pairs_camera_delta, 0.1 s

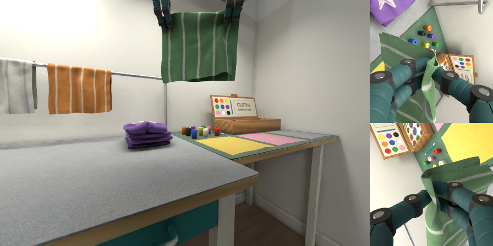R 133 -312 388, 11 61 79, -10 79 -60, 0, tips 0 -7 144, 12 8 145, -12 9 146. L -55 -315 413, 10 61 79, 9 -80 60, 0, tips 0 8 144, 12 -8 146, -12 -8 146. Base. Head 0 5. Camera 928, 0 -100 -9

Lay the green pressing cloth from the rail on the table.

R: position x=+3 y=+17 z=-7 rotation rx=-2.0 ry=+5.1 rz=+0.8 thumb thumb_x=+0 thumb_y=+12 thumb_z=-6 index index_x=+0 index_y=-9 index_z=-4 middle middle_x=+0 middle_y=-11 middle_z=-4 | L: position x=+4 y=+16 z=+9 rotation rx=-1.8 ry=+5.1 rz=+0.6 grip=+1 thumb thumb_x=+0 thumb_y=-13 thumb_z=-6 index index_x=+0 index_y=+11 index_z=-4 middle middle_x=+0 middle_y=+12 middle_z=-5 | base forward=+0 left=+0 turn_left=+0.0 | head pan=+0.1 tilt=+0.0
